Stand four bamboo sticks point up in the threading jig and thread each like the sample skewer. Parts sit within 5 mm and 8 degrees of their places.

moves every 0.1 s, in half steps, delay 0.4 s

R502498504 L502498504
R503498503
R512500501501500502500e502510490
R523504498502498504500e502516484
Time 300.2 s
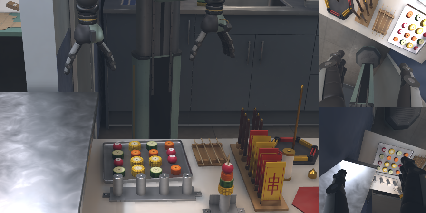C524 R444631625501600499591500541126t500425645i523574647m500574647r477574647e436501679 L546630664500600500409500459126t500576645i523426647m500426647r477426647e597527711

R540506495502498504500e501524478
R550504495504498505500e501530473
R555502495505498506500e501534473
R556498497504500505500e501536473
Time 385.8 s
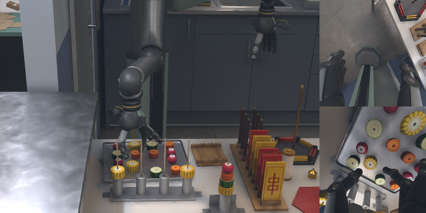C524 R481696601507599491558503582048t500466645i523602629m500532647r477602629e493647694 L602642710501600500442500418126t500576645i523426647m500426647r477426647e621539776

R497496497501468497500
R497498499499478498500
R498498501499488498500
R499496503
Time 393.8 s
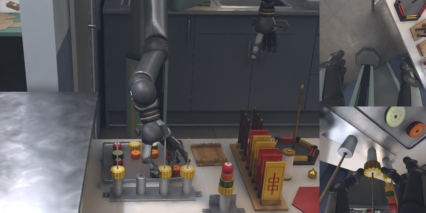C524 R505690566528591471573500569040t500470645i523578645m500527646r477579644e497631673 L602642710501600500442500418126t500576645i523426647m500426647r477426647e621539776

R499458503500500500500t500496500i500506497r500505497
R501434502t500498500i500512494r500512493
R500418504i500514492m500501500r500513492
R496412511503502501500i500513492r500516490
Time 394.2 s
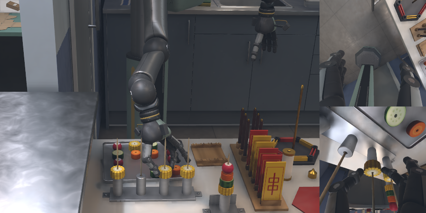C524 R506688566529591470573500569045t500468645i523579644m500530647r477580644e498631673 L602642710501600500442500418126t500576645i523426647m500426647r477426647e621539776

R494422520i500511492r500512492
R488452541503502501500i500509493r500508494
R479484562503502501500i500506495
R469516582503502503500
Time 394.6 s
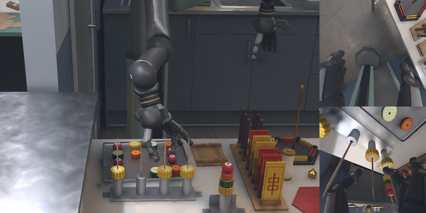C524 R505670567528592471573499568049t500466645i523595636m500532647r477597634e501630672 L602642710501600500442500418126t500576645i523426647m500426647r477426647e621539776

R463538598503502503500r500501499
R463548602503502503500i500501499
R462554607503502503500
R461554608503502503500r500502498
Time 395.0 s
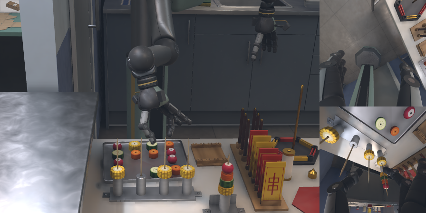C524 R500669581526592472574499567049t500466645i523602630m500532647r477601630e507635679 L602642710501600500442500418126t500576645i523426647m500426647r477426647e621539776

R462552605503502503500
R460552606504504505500
R462552605504504505500e518522575
R463548598503502503500e519516566
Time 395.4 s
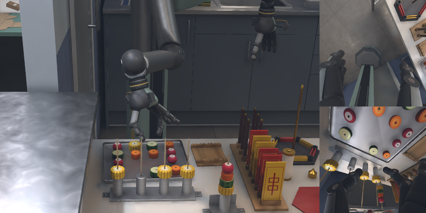C524 R493679601524593473575499566049t500466645i523602629m500532647r477601631e514644695 L602642710501600500442500418126t500576645i523426647m500426647r477426647e621539776

R466544590503502503500
R476532568
R482522548503502501500
R490512526
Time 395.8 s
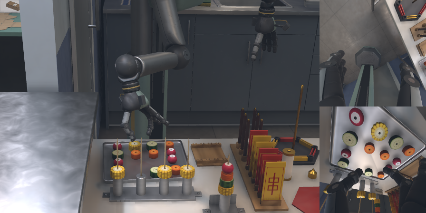C524 R484691624522594475577500564049t500466645i523602629m500532647r477601631e520648710 L602642710501600500442500418126t500576645i523426647m500426647r477426647e621539776

R497504512
hold
hold
hold
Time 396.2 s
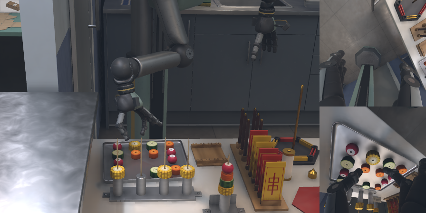C524 R480696634520595476578499563049t500466645i523602629m500532647r477601631e523649716 L602642710501600500442500418126t500576645i523426647m500426647r477426647e621539776

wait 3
R499508503
R499520503
R499528503501500502500
R499532503t500501500m500498500r500502498
